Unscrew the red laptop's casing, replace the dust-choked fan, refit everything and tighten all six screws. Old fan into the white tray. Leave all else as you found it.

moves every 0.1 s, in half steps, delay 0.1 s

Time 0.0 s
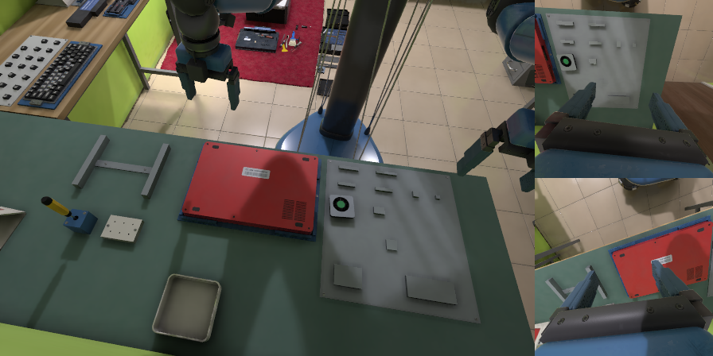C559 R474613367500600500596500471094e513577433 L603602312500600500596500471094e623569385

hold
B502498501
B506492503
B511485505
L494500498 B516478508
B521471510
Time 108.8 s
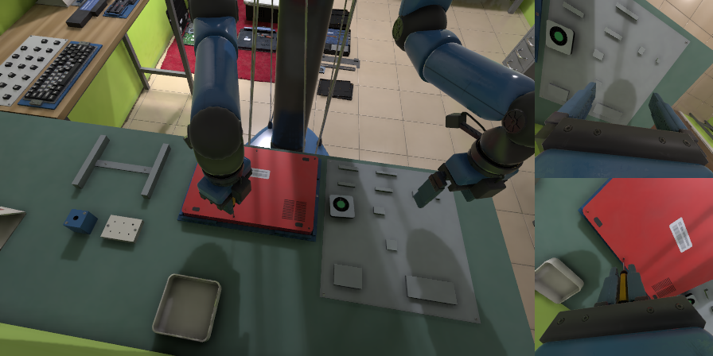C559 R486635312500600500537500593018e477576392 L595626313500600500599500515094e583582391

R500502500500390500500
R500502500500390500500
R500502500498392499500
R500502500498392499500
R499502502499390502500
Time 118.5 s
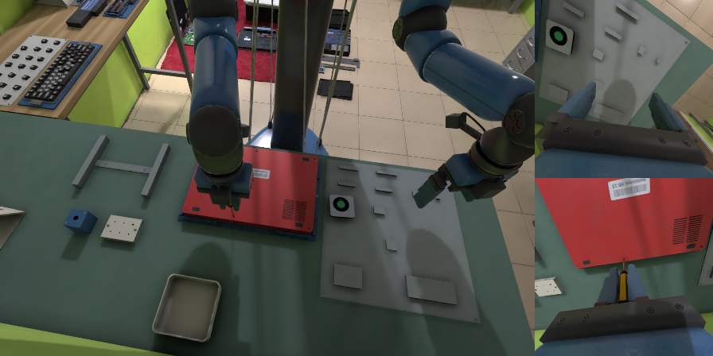C559 R486634312500600500594500467018e477576392 L594626313500600500599500515094e583582391

R500500500500610500500
R500500500500610500500
R500498500500608500500
R499498502500608500500
R499498502498610499500
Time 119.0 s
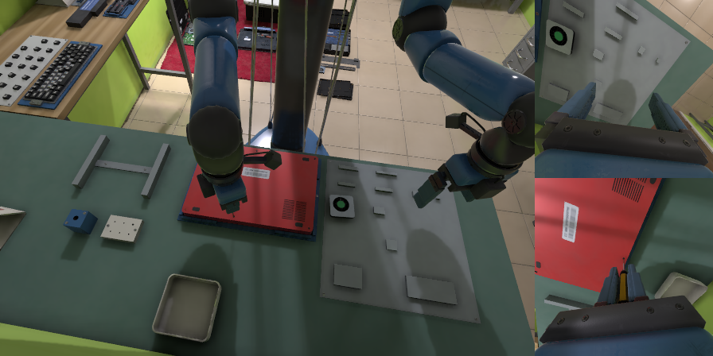C559 R486634312500600500519500402018e477576392 L594626313500600500599500515094e583582391

R500500500498610499500
R500500500500608500500
R502500501500608500500
R502500501500610500500
R499502502500602500500
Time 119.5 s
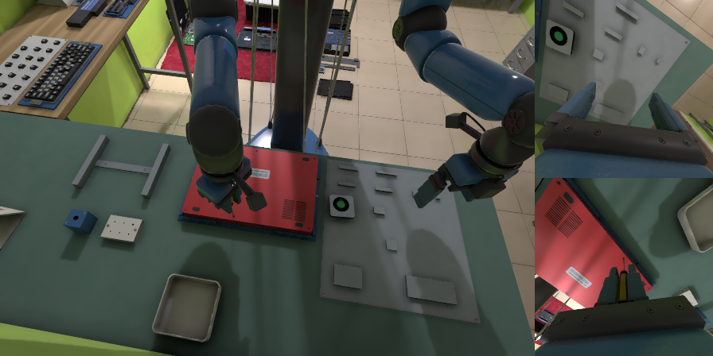C559 R486634312500600499425500434018e477576392 L594626313500600500599500515094e583582391

R499504502500564500500
R500506500500514500500
R500504500500456500500
R500502500500412500500
R500502500500394500500
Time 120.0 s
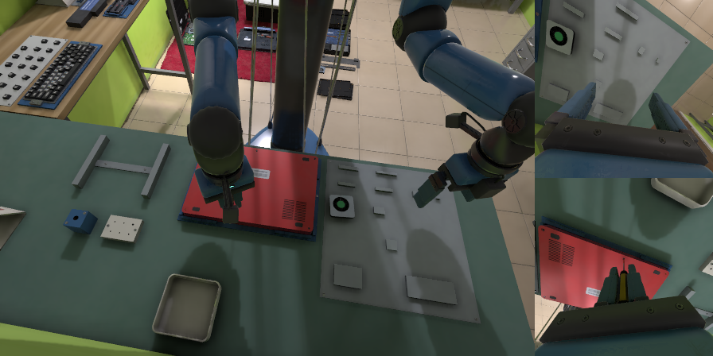C559 R486635312500600500411500454018e477576392 L594626313500600500599500515094e583582391

R500502500500390500500
R500502500500388500500
R500502500500388500500
R500502500500388500500
R500502500500388500500
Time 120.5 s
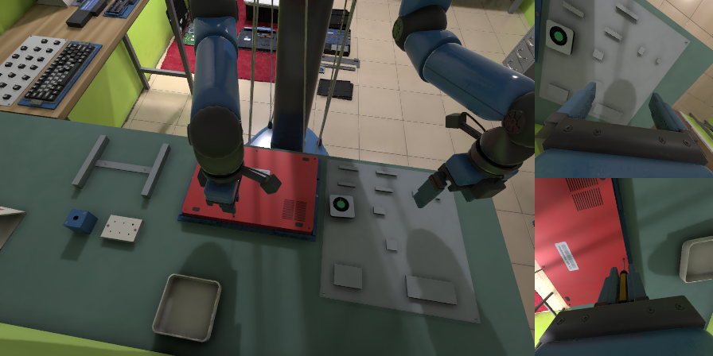C559 R486635312500600499504499400018e477576392 L594626313500600500599500515094e583582391

R500502500500388500500
R500502500500390500500
R500502500500390500500
R500502500500388500500
R500502500500388500500
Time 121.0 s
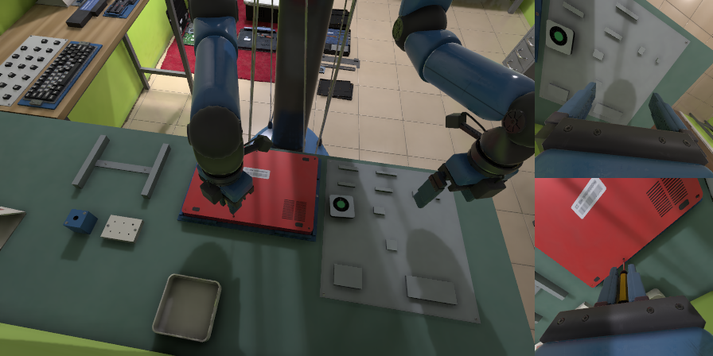C559 R486635312500600499588500453018e477576392 L595626313500600500599500515094e583582391

R500502500500390500500
R500502500500390500500
R500502500500388500500
R500502500499388502500
R500502500499390502500
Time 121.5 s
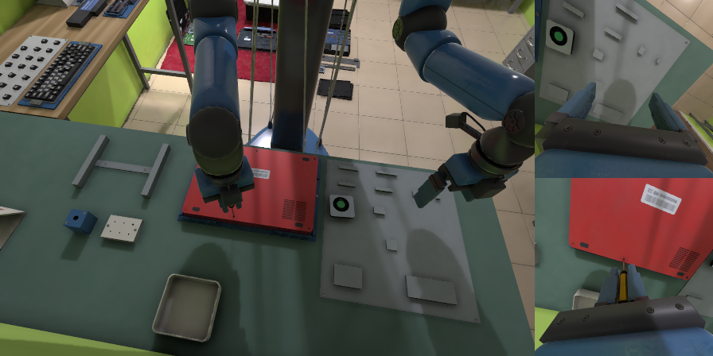C559 R486635312500600500585500553018e477576392 L594626313500600500599500515094e583582391

R499502502500388500500
R499502502500388500500
R499502502500390500500
R500502500500390500500
R500502500500390500500
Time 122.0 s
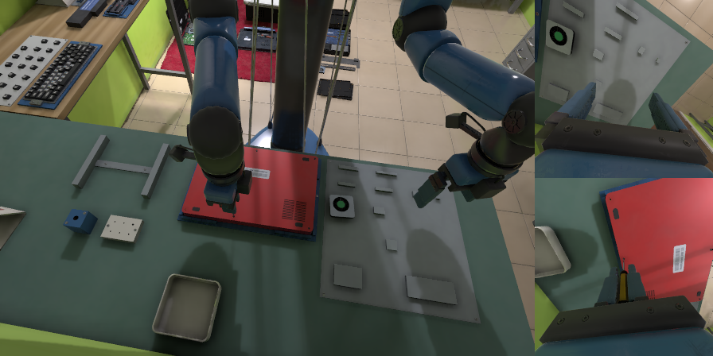C559 R486635312500600500497500600018e477576392 L595626313500600500599500515094e583582391

R500502500499390502500
R500502500499390502500
R497502501500390500500
R497502501500390500500
R498502499498398499500
